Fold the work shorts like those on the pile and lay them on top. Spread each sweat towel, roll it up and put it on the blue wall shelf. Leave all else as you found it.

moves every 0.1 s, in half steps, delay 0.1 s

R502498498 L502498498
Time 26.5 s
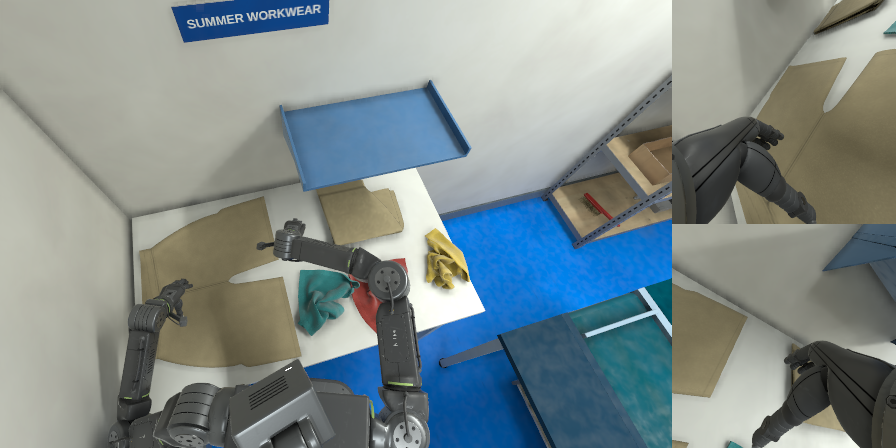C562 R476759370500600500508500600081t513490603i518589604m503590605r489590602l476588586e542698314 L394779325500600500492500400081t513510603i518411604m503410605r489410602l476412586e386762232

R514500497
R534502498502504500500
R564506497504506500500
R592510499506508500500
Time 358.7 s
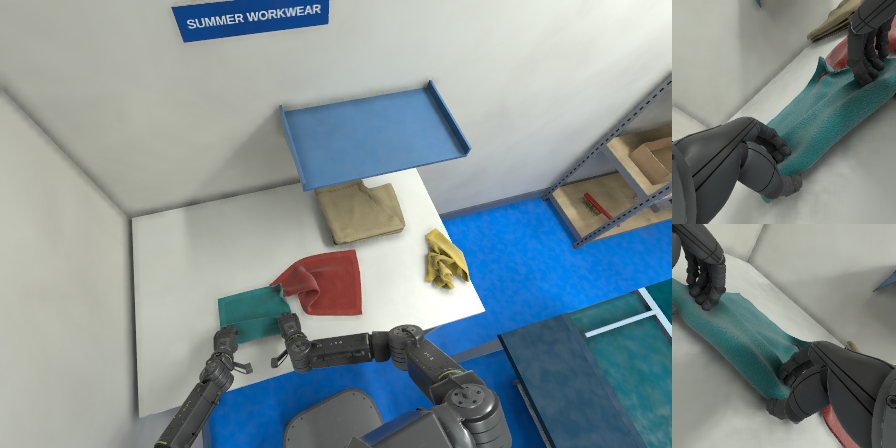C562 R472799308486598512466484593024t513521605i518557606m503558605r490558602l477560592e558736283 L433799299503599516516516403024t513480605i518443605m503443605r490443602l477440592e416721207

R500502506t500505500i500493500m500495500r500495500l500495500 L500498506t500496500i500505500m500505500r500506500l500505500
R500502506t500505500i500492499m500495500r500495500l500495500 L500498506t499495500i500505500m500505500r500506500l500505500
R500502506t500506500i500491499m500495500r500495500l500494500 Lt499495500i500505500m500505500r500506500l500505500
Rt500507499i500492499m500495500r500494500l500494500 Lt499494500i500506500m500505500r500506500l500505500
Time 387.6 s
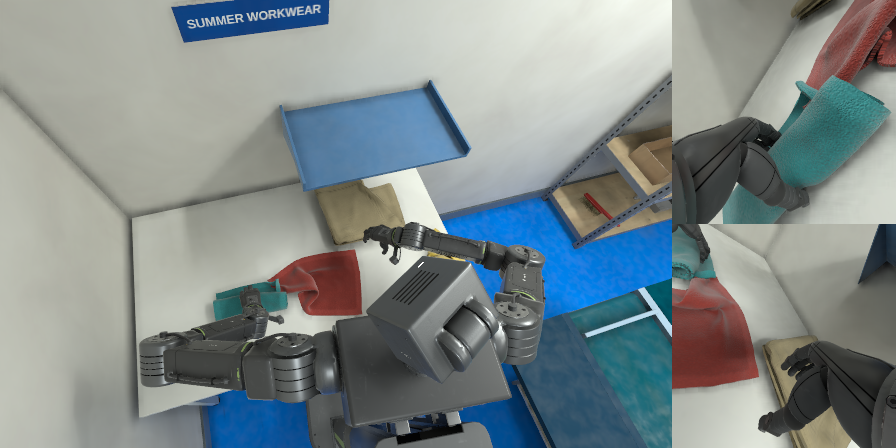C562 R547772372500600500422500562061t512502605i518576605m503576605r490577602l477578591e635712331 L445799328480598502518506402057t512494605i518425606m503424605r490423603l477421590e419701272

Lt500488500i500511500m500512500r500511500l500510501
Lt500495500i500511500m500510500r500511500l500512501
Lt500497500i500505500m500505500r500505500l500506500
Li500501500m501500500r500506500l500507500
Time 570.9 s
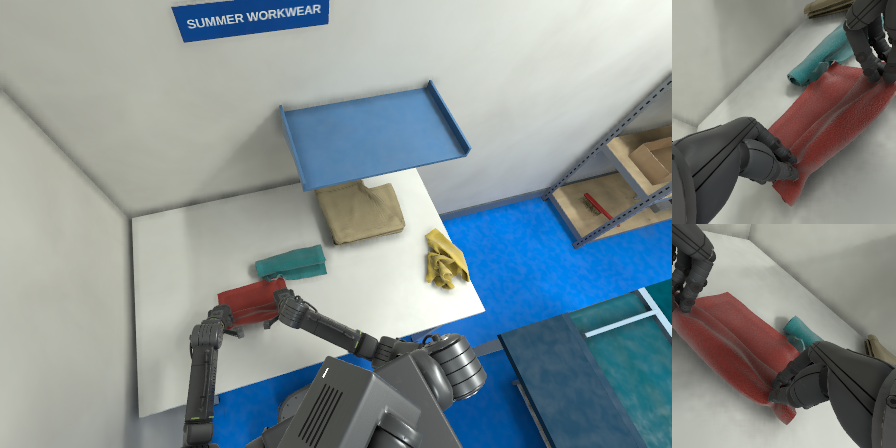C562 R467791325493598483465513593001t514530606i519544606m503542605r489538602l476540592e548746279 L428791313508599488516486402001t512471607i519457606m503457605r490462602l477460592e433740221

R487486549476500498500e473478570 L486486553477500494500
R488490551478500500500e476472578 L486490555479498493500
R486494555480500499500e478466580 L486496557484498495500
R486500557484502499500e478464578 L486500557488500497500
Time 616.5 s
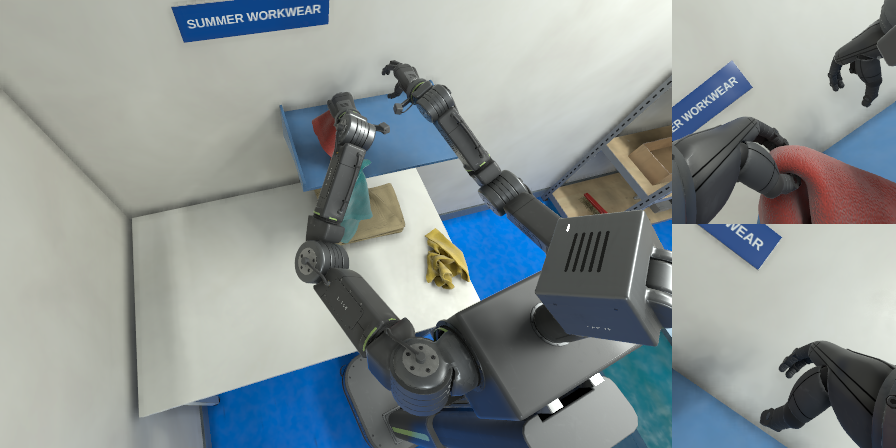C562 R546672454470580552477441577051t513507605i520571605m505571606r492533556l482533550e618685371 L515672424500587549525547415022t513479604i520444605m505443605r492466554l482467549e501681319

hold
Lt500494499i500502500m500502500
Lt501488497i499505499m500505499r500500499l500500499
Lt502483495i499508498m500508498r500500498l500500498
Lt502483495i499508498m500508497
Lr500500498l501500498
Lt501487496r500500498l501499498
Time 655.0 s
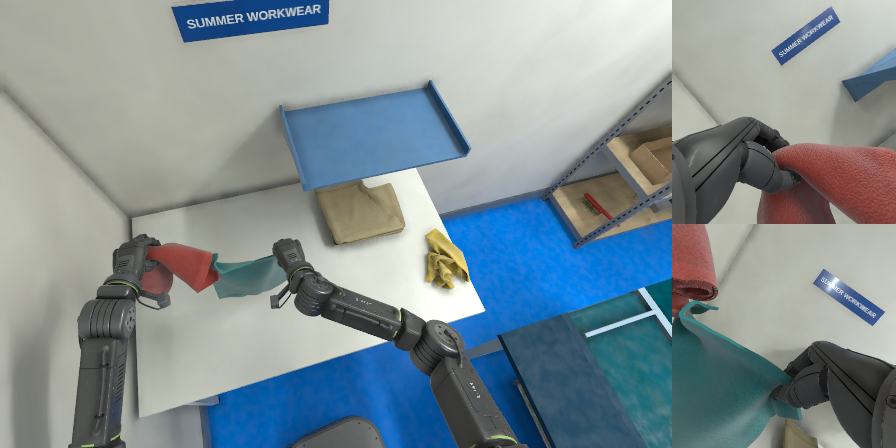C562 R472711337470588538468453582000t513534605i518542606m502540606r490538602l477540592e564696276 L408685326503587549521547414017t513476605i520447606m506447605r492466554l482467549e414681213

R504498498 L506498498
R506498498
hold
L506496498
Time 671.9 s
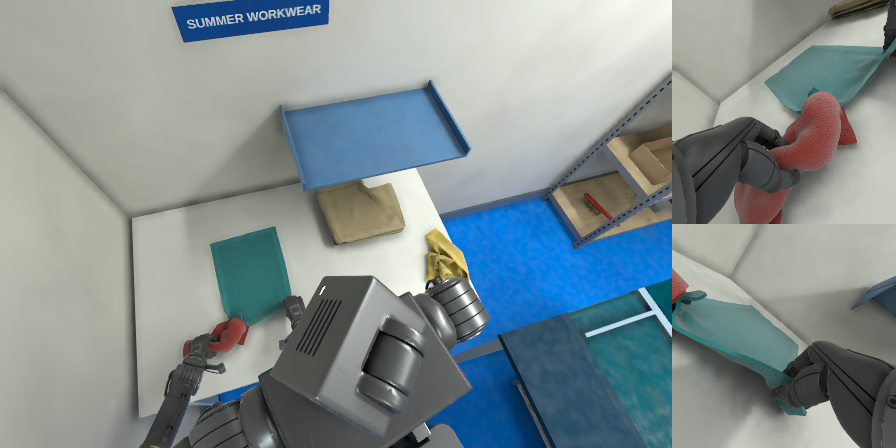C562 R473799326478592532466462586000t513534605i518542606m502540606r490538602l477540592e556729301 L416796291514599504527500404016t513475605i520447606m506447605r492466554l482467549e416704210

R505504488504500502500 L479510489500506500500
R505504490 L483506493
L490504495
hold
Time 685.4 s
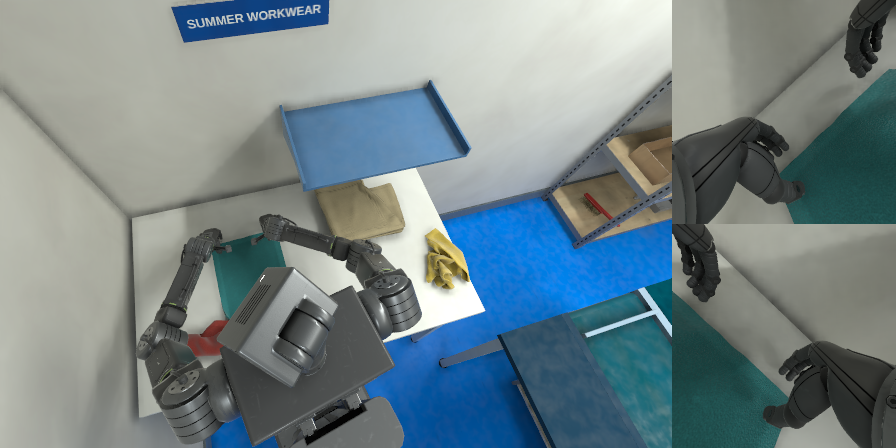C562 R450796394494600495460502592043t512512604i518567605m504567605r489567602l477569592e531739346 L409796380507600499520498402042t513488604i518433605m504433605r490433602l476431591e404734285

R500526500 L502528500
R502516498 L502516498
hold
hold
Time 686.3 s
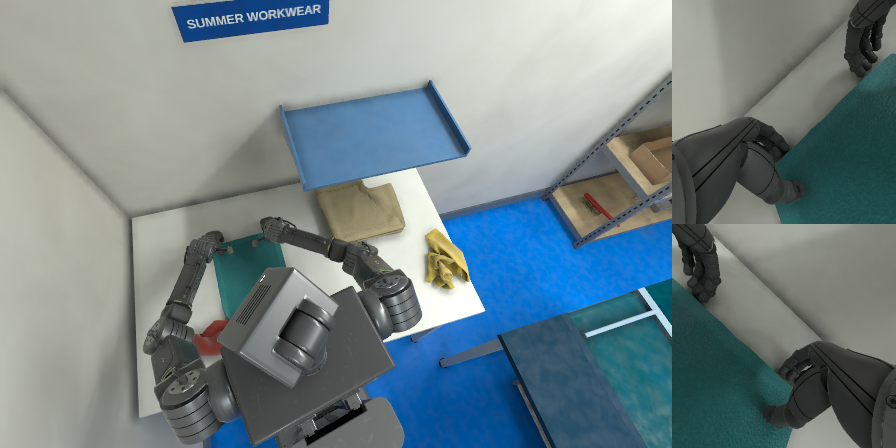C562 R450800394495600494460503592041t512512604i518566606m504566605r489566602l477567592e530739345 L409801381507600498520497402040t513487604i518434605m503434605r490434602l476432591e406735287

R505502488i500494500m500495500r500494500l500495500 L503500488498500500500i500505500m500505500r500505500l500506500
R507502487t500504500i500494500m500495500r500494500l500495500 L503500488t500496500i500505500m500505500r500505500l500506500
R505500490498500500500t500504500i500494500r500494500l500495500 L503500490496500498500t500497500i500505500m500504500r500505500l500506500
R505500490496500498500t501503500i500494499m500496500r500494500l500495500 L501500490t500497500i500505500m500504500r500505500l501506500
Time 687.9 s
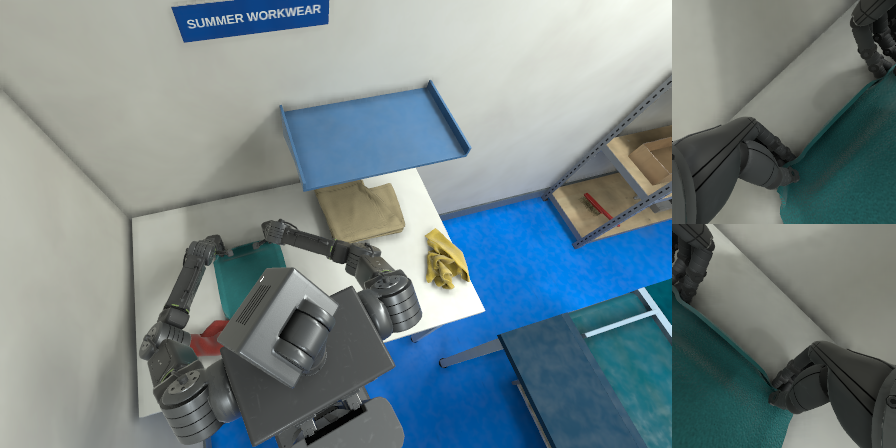C562 R452800390497599489460509591005t513528606i519544606m503546607r489538602l476542592e532740345 L410800376509599493520491402005t512473606i519454606m503456607r490460603l476458592e404735284

R502502498498500498500t499507498m500495498 L500502498t501487496i499508497m501504497
Rt500515496i499493498m500495497 Lt502480494i499512496m501504497l500501500
Rt501522493i499490496m501494496 Lt503475491i498515495m501506496
Rt502526491i499488495m501492496
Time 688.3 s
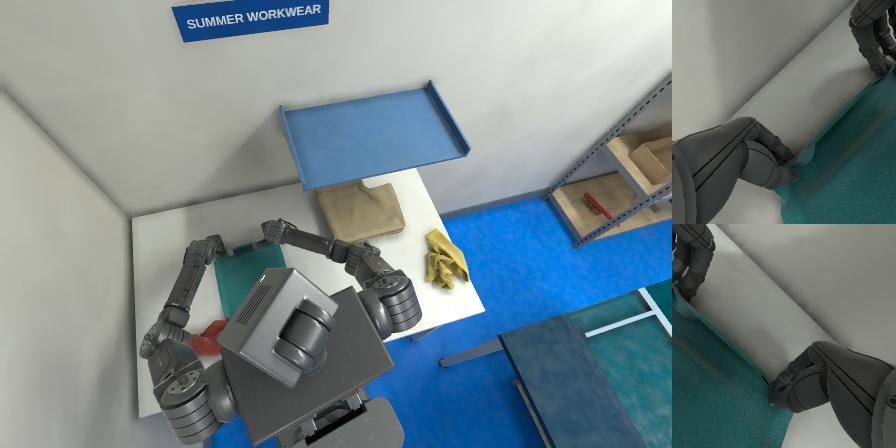C562 R452800389498599488460510591003t513529606i518543606m503545607r489538602l476540592e532739345 L411800376509599492520490402002t512471605i517456606m503456606r490461603l477460592e404735284

Lt503477491
hold
Ri495487495m500491496
Rt499525490
R502496498502500502500 L498496496502500500500
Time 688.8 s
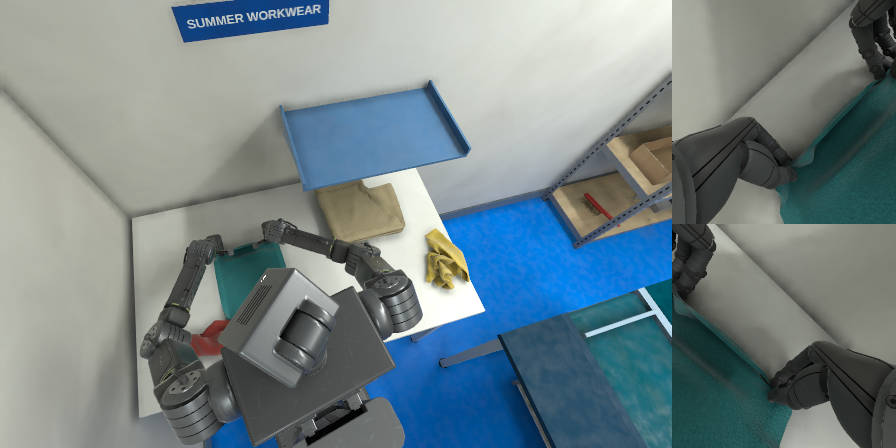C562 R452800389497599488460510591001t514530606i517544606m503544607r489538602l476540592e532739345 L411800376509599492520490402002t511471605i514457605m503456606r490461603l477460592e404735284

R504488498506500502500 L498488496506500502500
R506480496512500505500 L500480494512500503500
R506472494516500505500e524502500 L501472490516500505500
R507470489519500507500e528502498 L503468488520500505500
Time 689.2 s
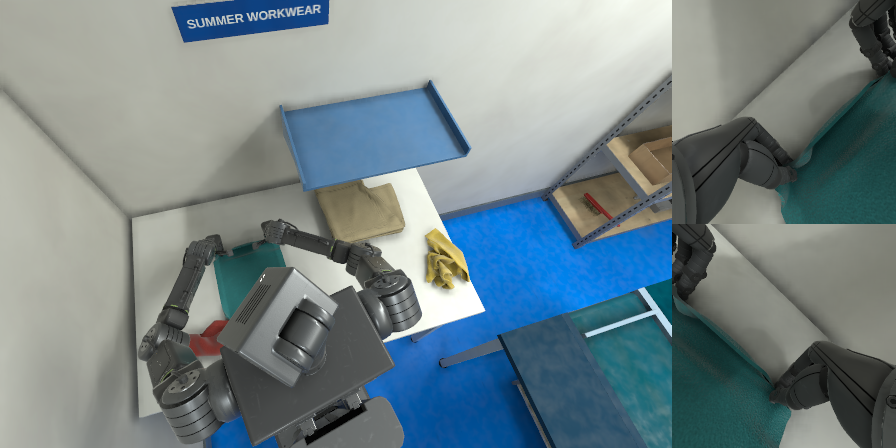C562 R452798389496600492460506591000t513530606i514544606m503543606r489538602l476540592e534740344 L411798376508600495520494402002t511471605i514457605m503456606r490461603l477460592e403736281

R507470487519500509500 L503470486520500505500
R507476485519500509500 L503474484520500505500
R509478483519500509500 L503478482520500505500
R509482479519500509500 L505480480520500505500
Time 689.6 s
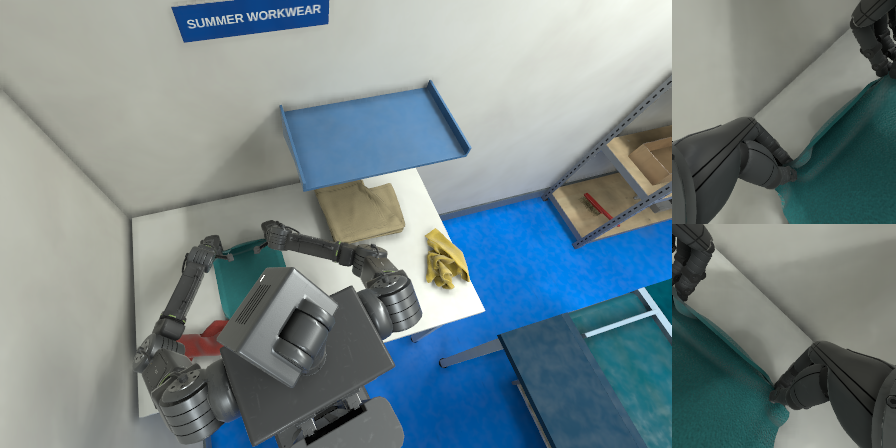C562 R453794388491600502460494591000t514530606i514544606m503543606r489538602l476540592e539741343 L411794374505600507520505402002t511471605i514457605m503456606r489461603l477460592e401738274

R510482475521500509500 L506482475520500505500
R510486473521500509500 L508484471522500504500r500501499e493510452
R512486471519500509500 L508486469522500504500e494512450
R510490471519500509500 L508490469522500504500
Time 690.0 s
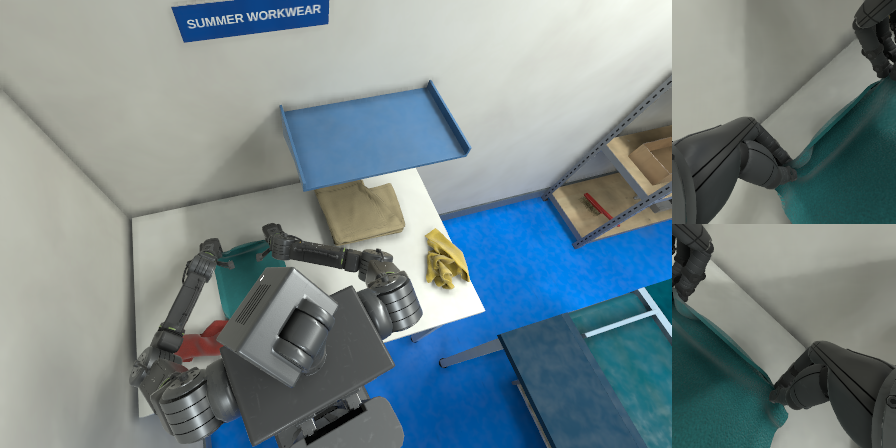C562 R454791384486598513460482590000t514530606i514544606m503543606r489538602l476540592e544744339 L412791371503598518520517404002t511471605i514457605m503456607r489461603l477460592e400740266

R512494469519500509500 L508494469520500505500
R512498471519502507500 L508498469520500505500
R512504471519502507500 L508502469520500505500
R512510469519500509500 L508510469520500505500
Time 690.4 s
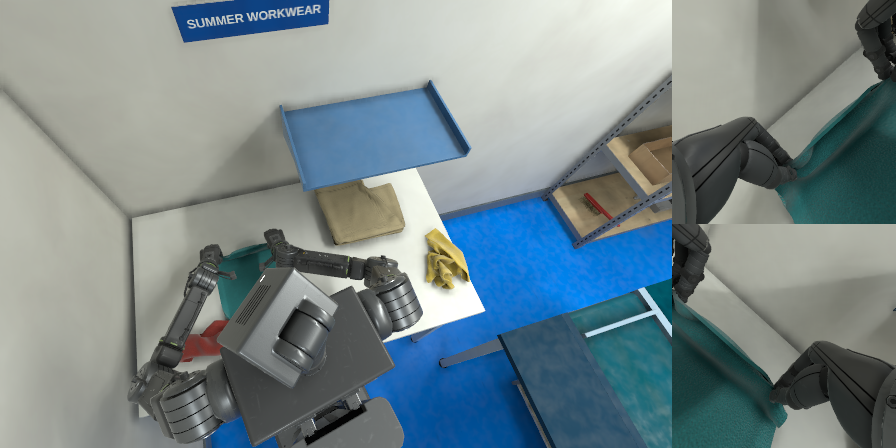C562 R455790380482596523462471588000t514531606i514544606m503543606r489538602l476540592e547746335 L413790366501596530519529406002t511471605i514457605m503456607r489461602l477460592e401743258

R512516467521500509500e516512473 L508516467520500505500
R512520465521500509500e514512471 L510520465520500505500
R512524467519500509500e512514469 L510524465520500505500
R510524471517500507500 L510524469518500505500
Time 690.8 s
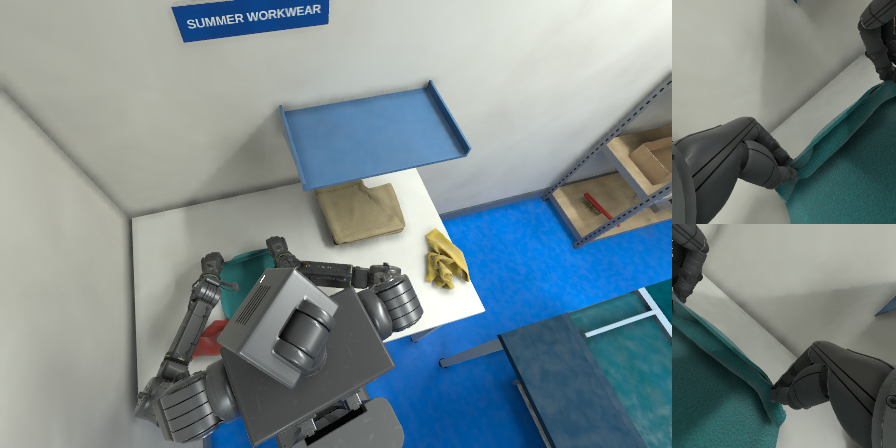C562 R457793375478591534464460584000t514531606i514544606m503542606r489538602l476540592e550749330 L415793361499592540518540410002t511470605i514457605m503456607r489461602l477460592e407747249

R508522477512500505500 L506520475514500503500
R505514486 L505514484
L501508492504500502500
hold
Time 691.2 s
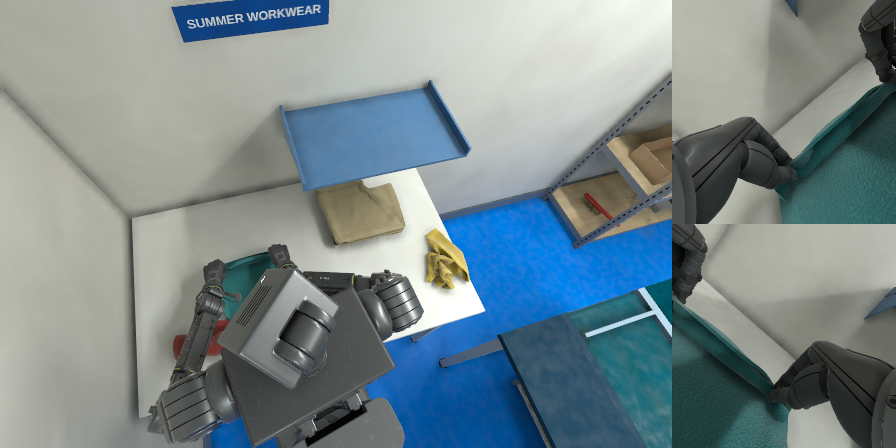C562 R457796372475588540465453581000t514531606i514544606m503542606r489538602l476540592e550750327 L416796358498588547518547413002t511470605i514457605m503456607r489461602l477460592e412750245

hold
hold
hold
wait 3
R502492504496500498500 L500490502496500498500
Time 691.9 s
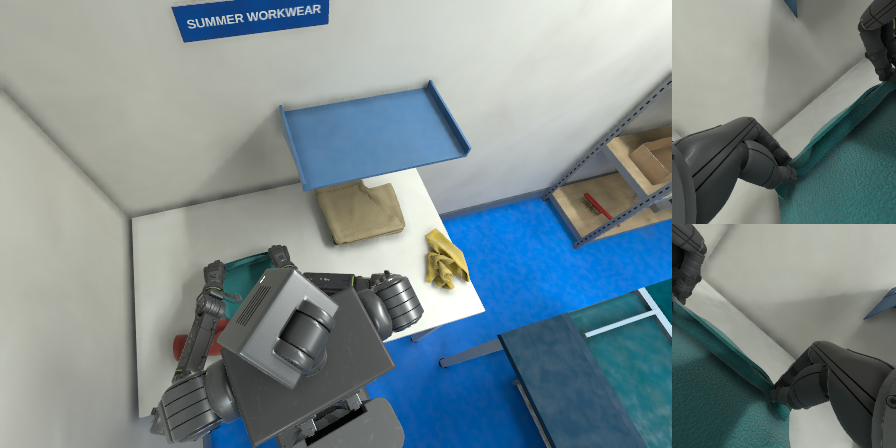C562 R457796372475588540465453581000t514531606i514544606m503542606r489538602l476540592e550750327 L416796358497588547517547414002t511470605i514457605m503456607r489461602l477460592e413750245

R501482508492500497500 L499480508490500497500
R497470516485500493500 L497470514484500497500
R496464522479500491500 L493462521478500496500
R494462527475500490500 L492462525474500496500
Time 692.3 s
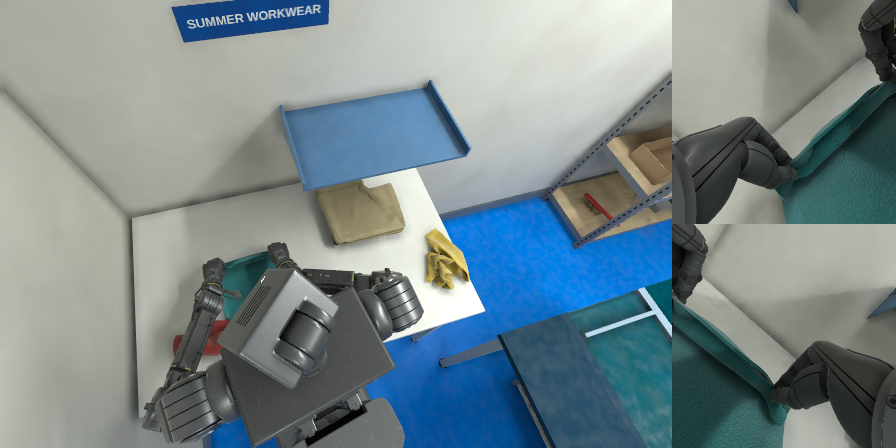C562 R457792374478591534464460584000t514531606i514544606m503542606r489538602l476540592e550749329 L415792360499591541518540410002t511470605i514457605m503456607r489461602l477460592e407747249

R492464527473500488500 L492464527471500494500
R492470529473500488500 L492470527470502494500
R492476531473500488500 L492476529470502494500
R490484531473498488500i502486495 L490484531470500494500
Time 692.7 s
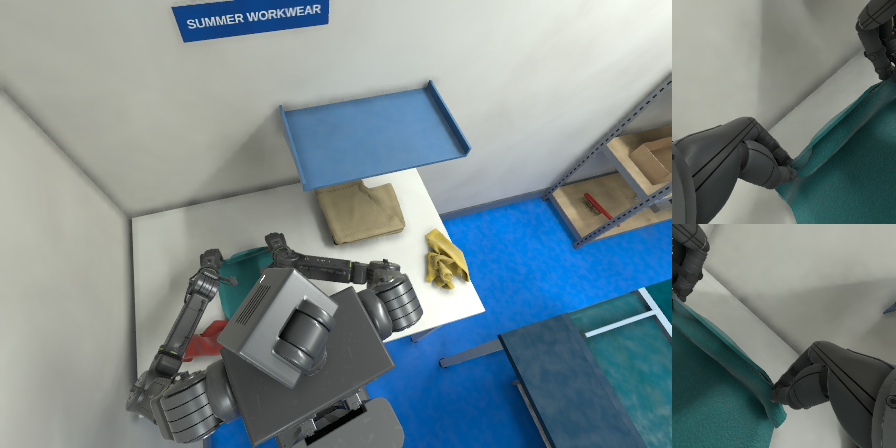C562 R456788378484597520462475589000t514531606i514544606m503542606r489538602l476540592e547746336 L414788364502597526519525405002t511471605i514457605m503456606r489461602l477460592e399741258

R490490533473500488500 L490490533470500494500
R490496535471500490500e467474542 L488496535470500494500
R491502539471500490500 L489500537471500494500
R489504541473500488500 L489504539472500496500
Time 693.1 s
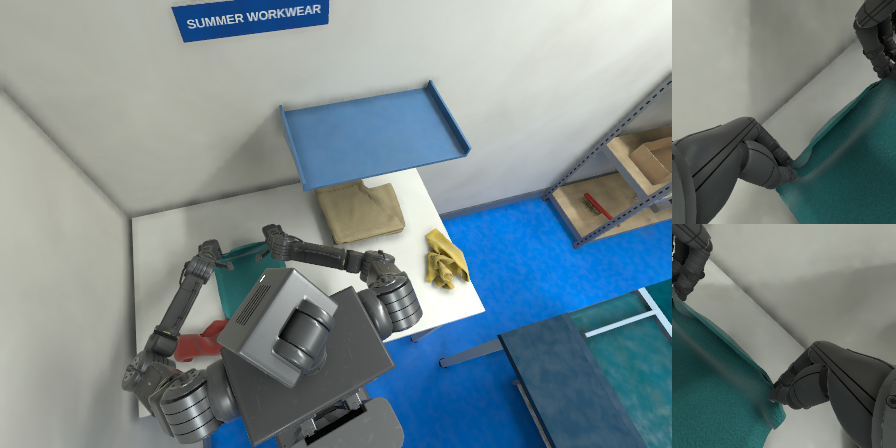C562 R454788383490599504461492592000t514531606i515544606m503541606r489538602l476540592e542742342 L412788370506599509520508402002t511471605i514458605m503456606r489461602l477460592e397737270

R489508543473500488500 L489508543472502496500
R487516545473500488500 L487516543470502494500
R487524545473500490500 L487522543471500494500
R489526539477500492500 L489526537476500496500
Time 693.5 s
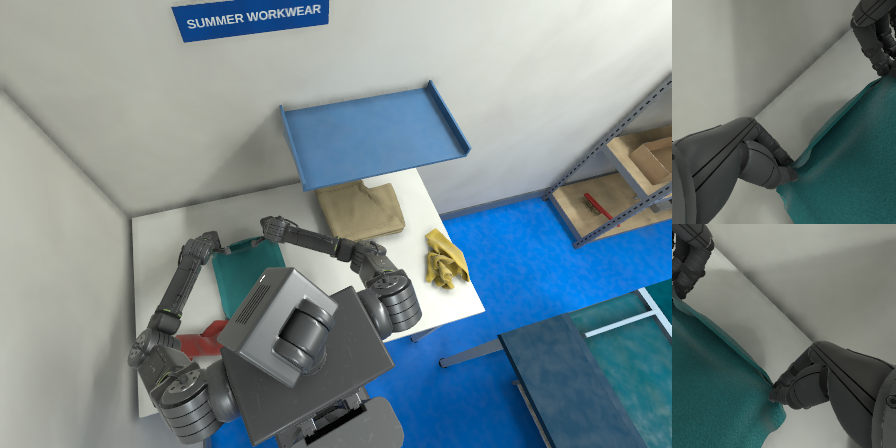C562 R452790390498599489461509591000t514531606i515544606m503541606r489538602l476540592e534738347 L410790376509599493520491402002t511472605i514458605m503457606r489462602l477460592e400733283

R492524531483500493500 L492524531482500497500
hold
R501508508496500498500 L498506506
hold
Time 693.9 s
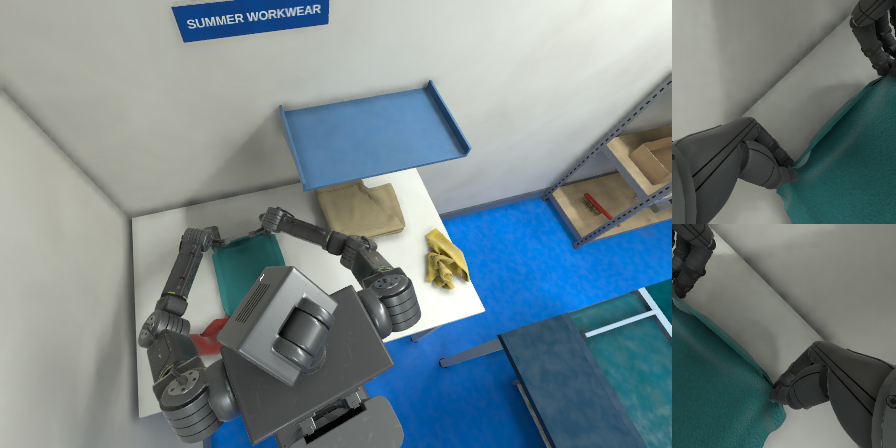C562 R451794394500598482461517590000t514531606i515544606m503541606r489538602l476540592e529736348 L409794380511598485520483403002t511472606i514458605m503457606r489462602l477460592e404731290

L500498498
hold
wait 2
R502498498
R502498496502500502500 L502496496502500502500
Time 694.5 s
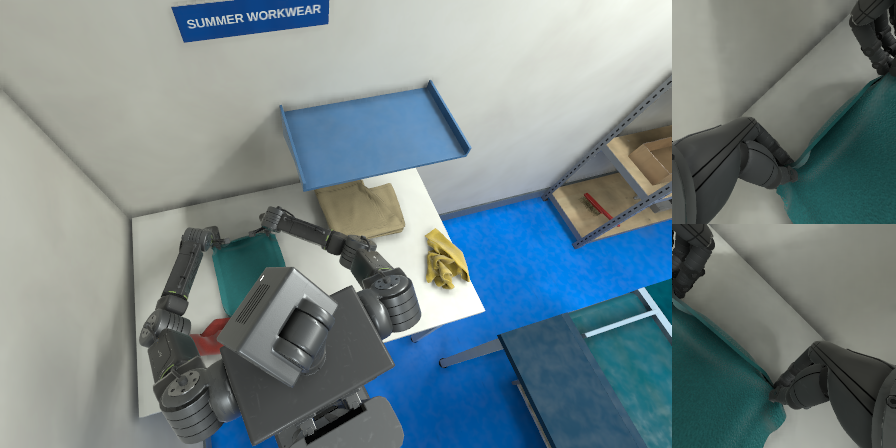C562 R451794394500598482461517590000t514531606i515544606m503541606r489538602l476540592e528736348 L409794380510598485520483403002t511472606i514458605m503457606r489462602l477460592e404731291

R503496492506500504500 L501496492506500502500
R505494486512500505500 L503494486514500503500e484506471
R509494479521500509500 L504494478520500505500
R510494475525500510500 L508494473527500506500
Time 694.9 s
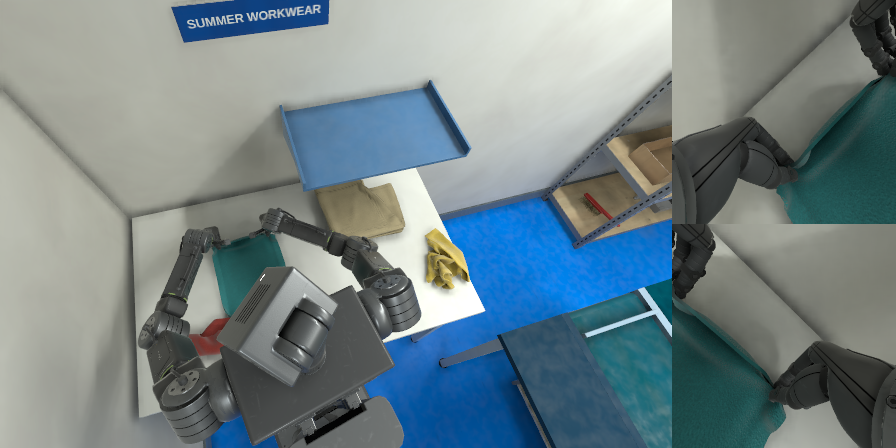C562 R451793393498599486461512591000t514531606i515544606m503541606r489538602l476540592e531738347 L409793380509599490520488403002t511472606i514458605m503457606r489462602l477460592e402732287

R510494473527500512500 L508494469529500506500
R510496471529500512500 L508496471530500506500
R510500473529500512500 L508498471532502506500
R510502473529500512500 L508500471532502506500
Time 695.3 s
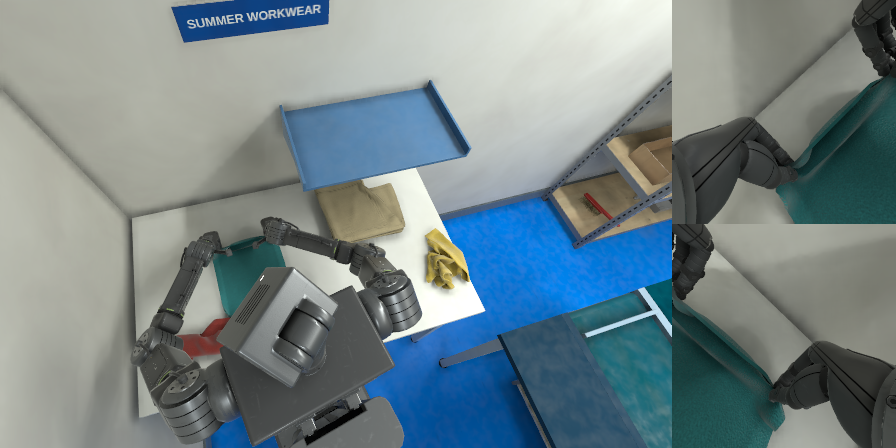C562 R452793389492600501460495592000t514531606i515544606m503541606r489538602l476540592e538742342 L410793376506600505520504402002t511471605i514458605m503457606r489461602l477460592e400736276

R510502473529500514500 L508500471532500506500
R510504473529500514500 L510502471530500506500
R510506473529500514500e526520470 L508504471531500508500
R510508471529500512500 L508508469531500508500
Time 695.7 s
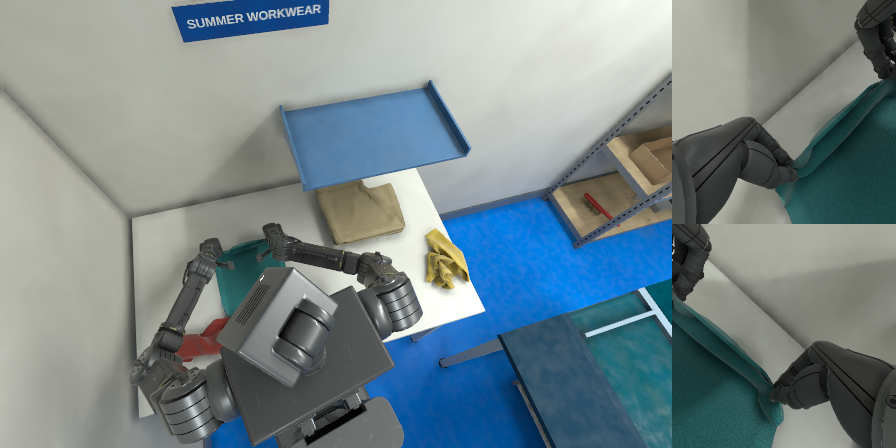C562 R453793386485597518461478590000t514531606i515544606m503541606r489538602l476540592e543745337 L411793372502597523520522404002t511471605i514458605m503456606r489461602l477460592e402741266

R512512469529500512500 L510512469530500506500
R510514469527500512500 L510514469529500506500
R510512473523500510500 L508514473524500504500
R507510481515498507500 L507510479518500505500
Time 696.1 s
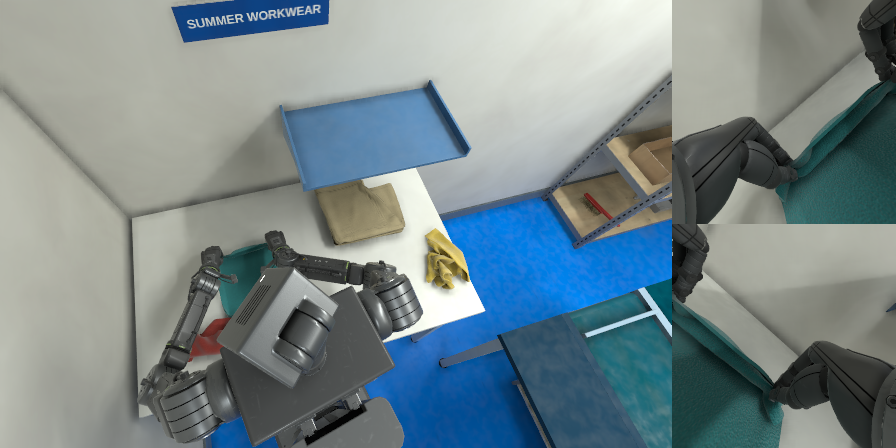C562 R455795382478592533464461585000t514531606i515544606m503541606r489538602l476540592e546749331 L413795368499592539519538410002t511471605i514458605m503456607r489461602l477460592e408747257

R505506490508498503500
L502502494504500502500
R502500498
hold
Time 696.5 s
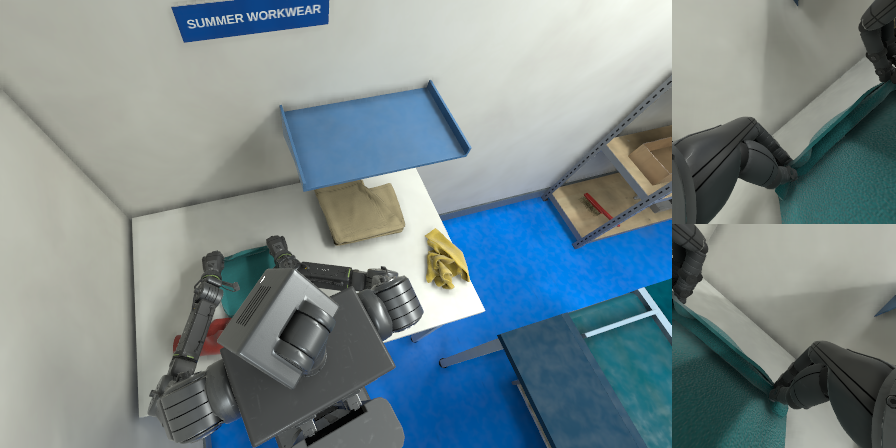C562 R455796380476590537464456582000t514531606i515544606m503542606r489538602l476540592e547749329 L413796366498590544518544412001t511471605i514458605m503456607r489461602l477460592e410748254

hold
R503502492496500498500t500519492i502488495m501497497r500502501l500502500 L503502492494500498500t503480493i502510496m500505497r500498500l499498501
R507504485490500497500t499504498i502501500m500508500r499513502l498511502 L505504486490500497500t502495497i503498500m500494499r500492501l497490502
R507506483485500493500t498486499i502517500m500518500r499524501l499524501 L505504482486500497500t502511499i502481501m500482499r499480501l499477501
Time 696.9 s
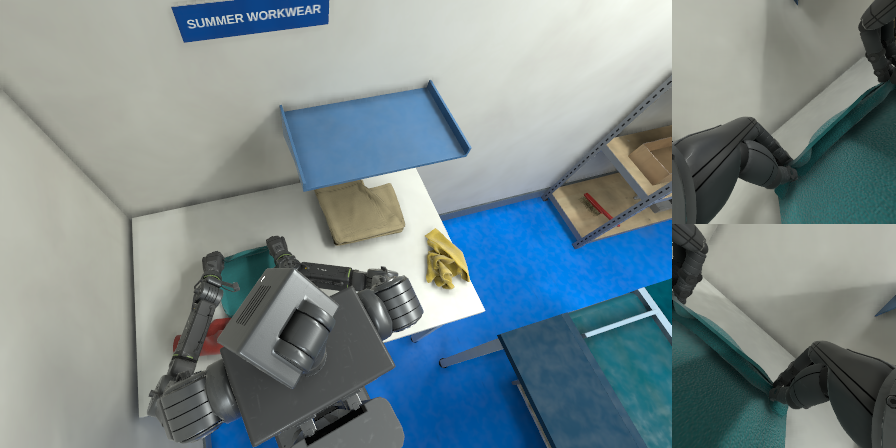C562 R455796379477591535463458583000t516533605i519546607m503542605r489542603l476543592e547749329 L413797365499591542518541411003t512471605i516457606m503455606r489458603l475457593e409748254

R507504483483500493500t497479499i499520499m500521501r500525499l501524500 L505502482484500497500t501517499i502478500m501479499r499473501l501476499
R507504483483500493500t498479500i499521498r501516499 L505504484482500497500t500519500i501479498m501483499r501481499
R507502483483500493500t499489500i499511499m500510500r501508499l502507499 L505502484482500497500t500510500i501489499m500492500l501492499
R507502485483500493500i500503500l501504499 L507502483482500495500t500503500i500496500l501496499
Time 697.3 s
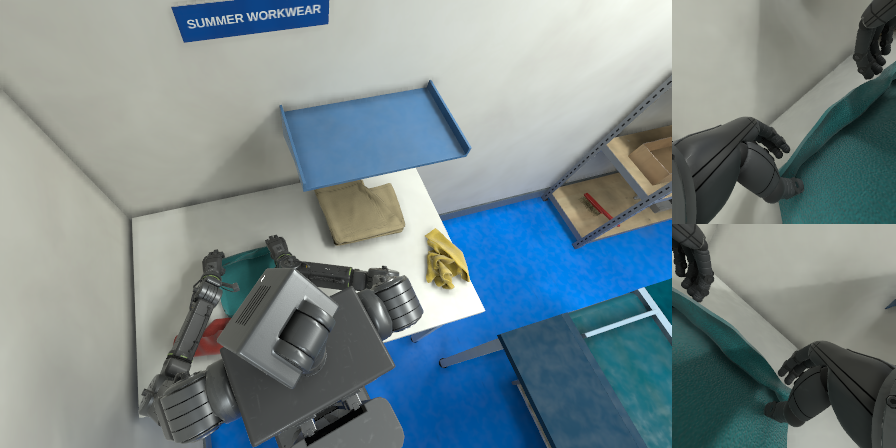C562 R457798376481594527462468587040t512512605i517568605m503563606r489566603l477567593e548749330 L414797362500594533519532407042t513488604i518433605m504434605r489434603l476434592e405746254

R505502486483500493500t500499500 L505502484482500495500e471480512
R505500484483500493500 L505502484482500495500i500501500r500499500
R505500484483500493500i500499500 L505500486482500497500
R507500485483500491500 L505500484482500497500
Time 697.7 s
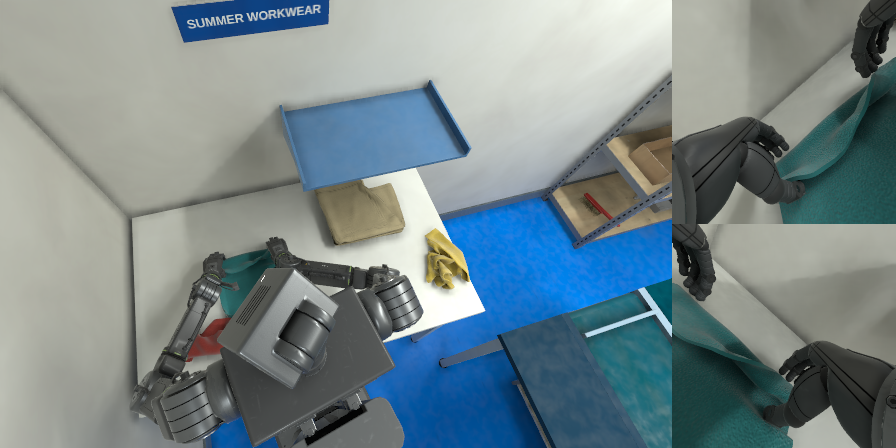C562 R457798374484597518461478589042t512512605i518567606m503566606r489567602l477569592e548748331 L415798360502597523520522405042t513488604i518433605m503433606r490433602l477432591e401743256

R507500485483500491500 L505500484482502497500
R505500486483500493500 L505500486482502495500
R505498486483500493500 L505498488482500495500
R503498488483500493500 L503498488482500495500
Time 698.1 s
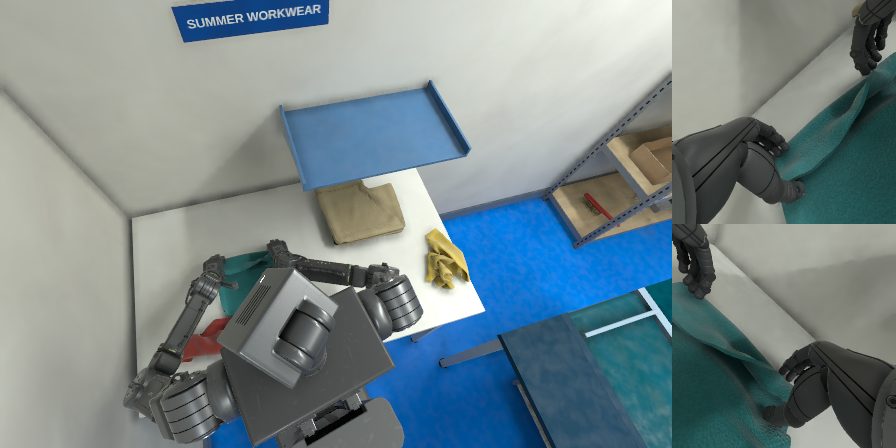C562 R458798371489599508460488591042t512512605i518567606m503566606r489567602l477569592e547748332 L415798357505599513520512403043t513488604i518433605m503433606r490433602l477432591e399741258

R503498490483500493500 L503498490484500497500
R504500494488500495500 L504498494488500499500
L504498496
R502498498
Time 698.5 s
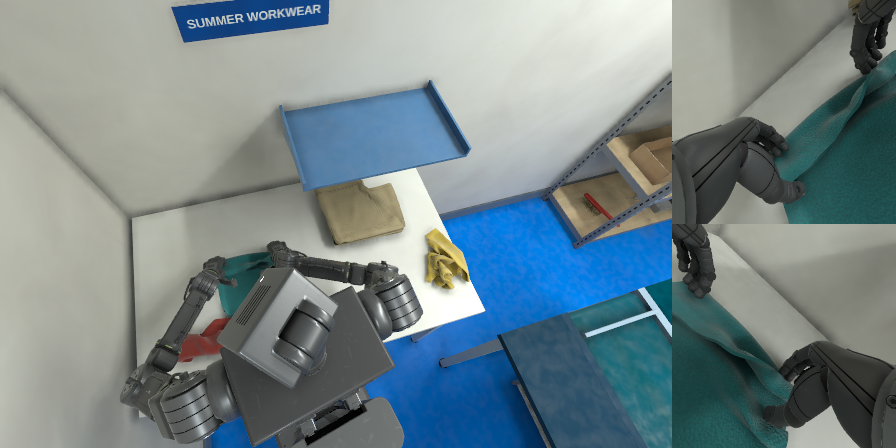C562 R459798370492600501460496592042t512512605i518567606m503567606r489567602l477569592e546747333 L416798356506600505520504402043t513488604i518433605m503433606r490433602l477432591e398740259

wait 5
L500498500
hold
hold
hold
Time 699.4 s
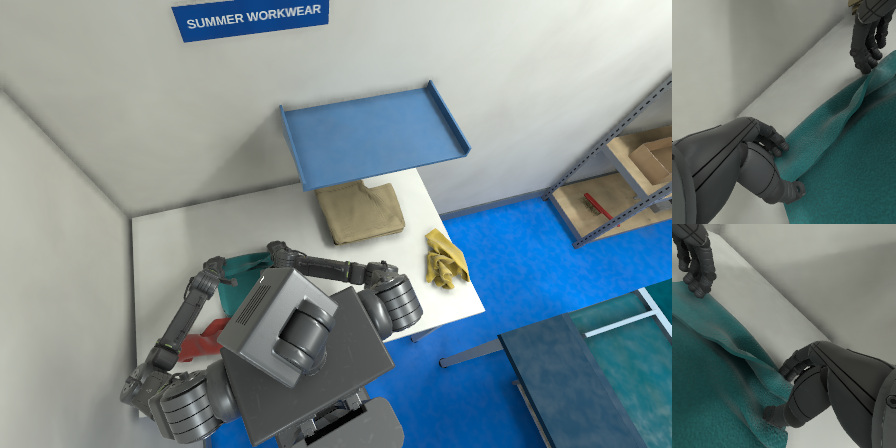C562 R459798370492600501460496592042t512512605i518567606m503567606r489567602l477569592e546747333 L416798356506600505520504402043t513488604i518433605m503433606r490433602l477432591e398740260

R502494500 L500494500
R502486500498500500500 L500486502498500500500
R500476502496500498500e499490516 L498476506496500498500
R498468504 L499470510492500499500
R499466508494500496500 L497470518492500499500
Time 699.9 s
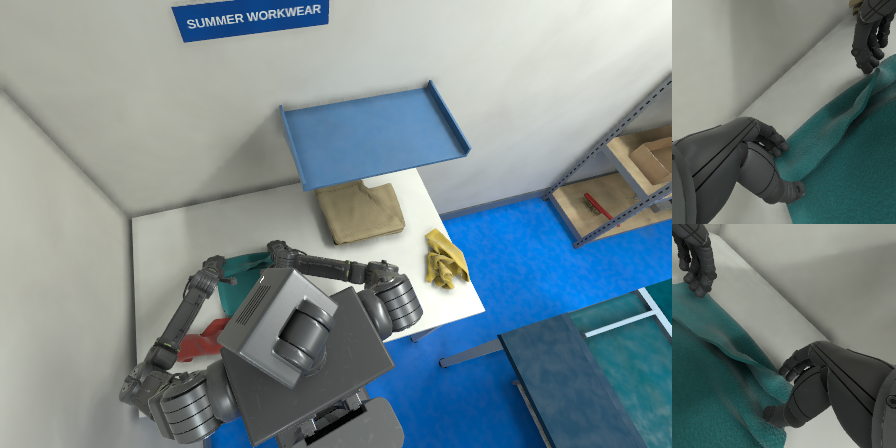C562 R459796370492600499460498592042t512512605i518567606m503567606r489567602l477569592e546746335 L415796356506600503520502402043t513488604i518433605m503433606r490433602l477432591e397738261

R497466512494500496500 L496472524490500499500
R493470521494500496500 L494478530490500497500
R492476525 L492482533490500499500
R492482525496500498500 L494488529494500498500
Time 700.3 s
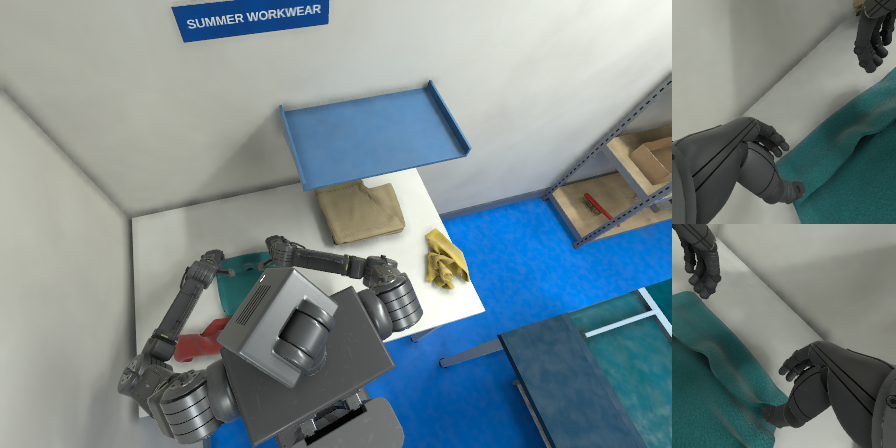C562 R458791373494600496460502592042t512511605i518567606m503567606r489567602l477569592e544745338 L414792361508600498520496402043t513488604i518433605m503433606r490433602l477432591e396737267

R493488519 L496492522496500498500
R497492510 L499496512
L500496506498500500500
hold
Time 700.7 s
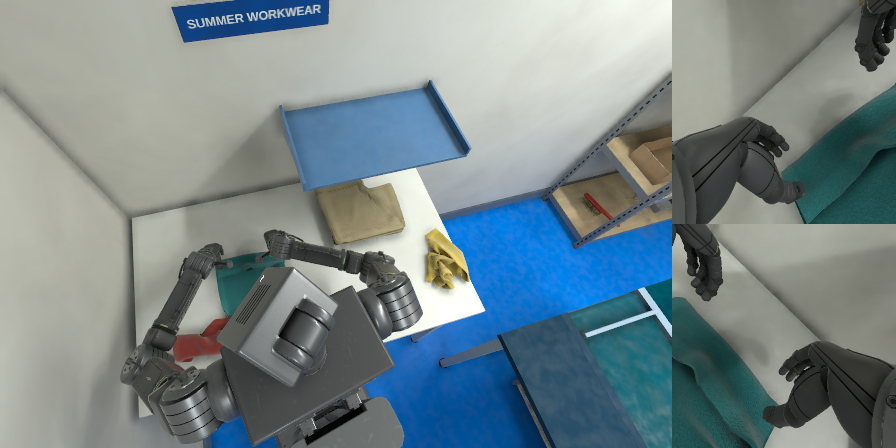C562 R457789376495600494460503592042t512511605i518567606m503567606r489567602l477569592e543744340 L413791364508600495520493402043t513488604i518433605m503433606r490433602l477432591e397736271

R502498500
hold
hold
R500504500498500500500 L500504502
R500510502 L500508506
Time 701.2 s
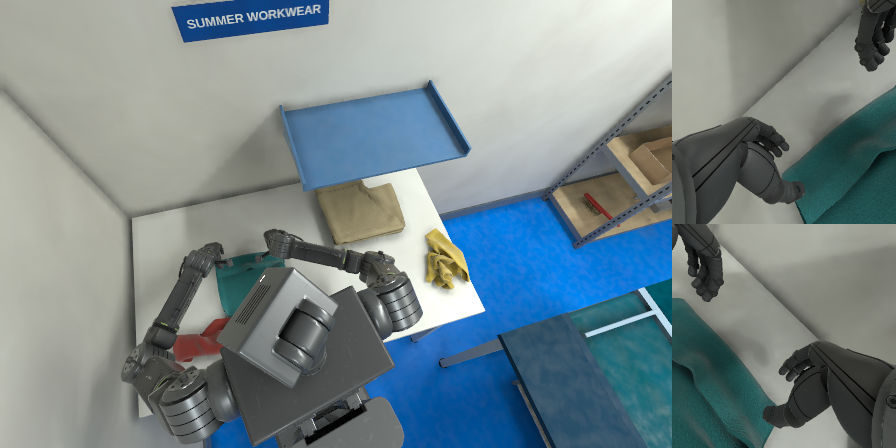C562 R457789376495600494460503592042t512511605i518567606m503567606r489567602l477569592e543744340 L413791364508600494520493402043t513488604i518433605m503433606r490433602l477432591e397736271

R498518504498500498500 L499514510
R498526504496500498500 L499518514
R498532504496500498500 L499524514
R498534504496500498500 L499526512498500500500
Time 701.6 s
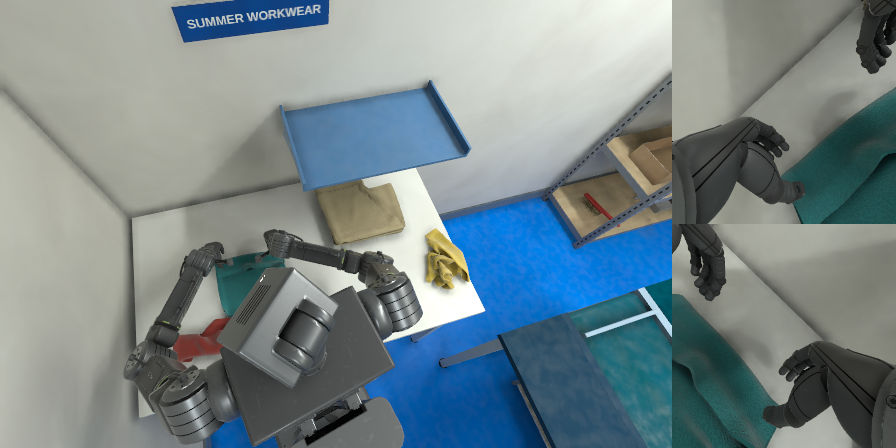C562 R456792377496600492460505592042t512511605i518567606m503567606r489567602l477569592e541744339 L413793366508599494520493402043t513488604i518433605m503433606r490433602l477432591e399736273

R498532502496500498500 L501526508
R498532500 L500526504
R500528500 L500524502
R502522500 L500520500
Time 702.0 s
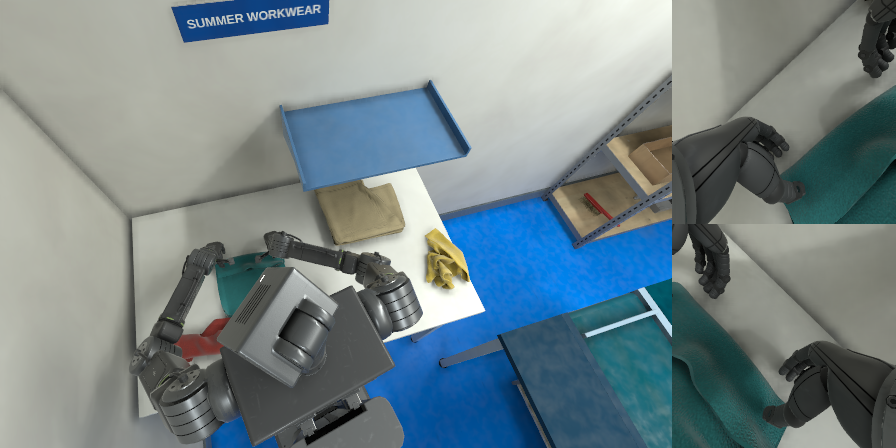C562 R456798377497599490460508591042t512511605i518567606m503567606r489567602l477569592e539745338 L413798368508599493520492402043t513488604i518433605m503433606r490433602l477432591e401737275

hold
R502506498
R502502498500500500500t500501500
hold
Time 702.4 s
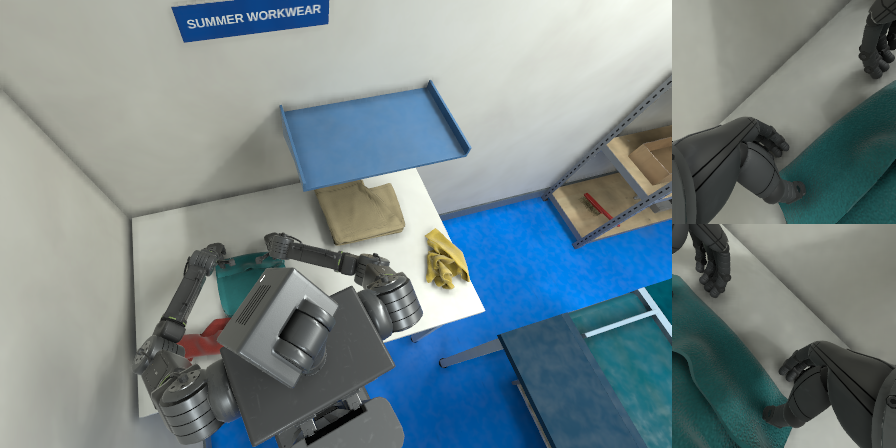C562 R456800377497599490460508591042t513512605i518567606m503567605r489567602l477569592e539745338 L413800368508599493520492402043t513488604i518433605m503433606r490433602l477432591e401737276

hold
R504500494t500505500i500495500m500495500r500495500l500496500 L504500494t500495500i500505500m500506500r500505500l500506500
R505500490 L503500488
R505500488t500505500i500494500m500495500r500495500l500496500 L503498486i500505500m500506500r500505500l500506500
R505500490t500505500i500494500m500495500r500494500l500496500 L503498488t500496500i500505500m500506500r500505500l500506500
